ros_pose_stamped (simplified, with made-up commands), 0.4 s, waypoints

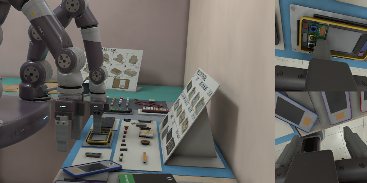R 352 -226 123, 0 0 -100, 0 -100 0, 94. L 304 210 21, 0 0 -100, 16 -99 0, 0. Base. Camera 694 -1142 455, -17 97 -19, 98 18 5
right_pose: {position: {x: 0.3518, y: -0.2256, z: 0.1226}, orientation: {x: -1.000, y: 0.000, z: 0.000, w: 0.001}}
right_gripper: {position: 0.0940}
left_pose: {position: {x: 0.3045, y: 0.2102, z: 0.0212}, orientation: {x: -0.997, y: -0.081, z: -0.002, w: 0.002}}
left_gripper: {position: 0.0000}
base: {forward: 0.0000, left: 0.0000, turn_left: 0.000}

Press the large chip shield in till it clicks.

right_pose: {position: {x: 0.3536, y: -0.2248, z: 0.1225}, orientation: {x: -1.000, y: 0.000, z: 0.001, w: 0.000}}
left_pose: {position: {x: 0.3051, y: 0.2102, z: 0.0218}, orientation: {x: -0.997, y: -0.081, z: 0.001, w: 0.000}}
base: {forward: 0.0000, left: -0.0001, turn_left: 0.000}
